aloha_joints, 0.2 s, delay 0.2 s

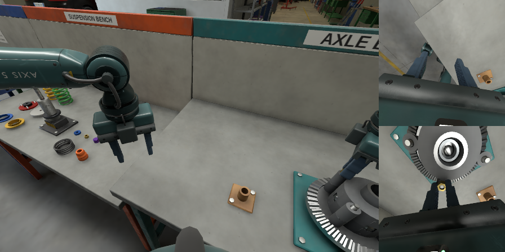R joints 106 85 -100 120 -86 95 -8, 352 -380 140, 0 0 -100, -69 73 0, 16. L joints 111 40 -103 117 -75 84 -85, 385 133 164, 0 0 -100, 36 -93 0, 58. Torso joints 358. Base. Camera 114 0 476, 77 0 -64, 0 -100 0
[1.942, 0.700, -1.798, 2.037, -1.311, 1.465, -1.487, 0.53, 1.857, 1.478, -1.750, 2.094, -1.496, 1.652, -0.144, 0.15, 0.358, 0.000, 0.000, 0.000]

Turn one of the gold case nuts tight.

[1.941, 0.701, -1.798, 2.036, -1.311, 1.465, -1.488, 0.53, 1.812, 1.475, -1.704, 2.093, -1.501, 1.651, 0.762, 0.00, 0.358, 0.000, 0.000, 0.001]
